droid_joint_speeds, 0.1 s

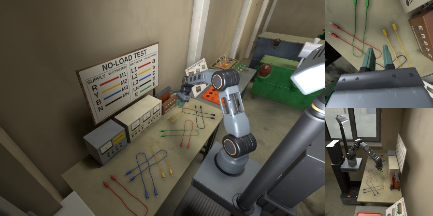R joints 30 32 93 20 59 -105, 511 -193 179, 12 27 -96, 91 -42 -1, 22. Torso joints 509. Base. Camera 67 616 872, 47 -63 -62, -79 -61 2

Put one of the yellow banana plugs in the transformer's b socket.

[-0.07, 0.76, -0.53, 0.16, 0.13, -0.79, 0.77, 0.000, 0.000, 0.000, 0.00]
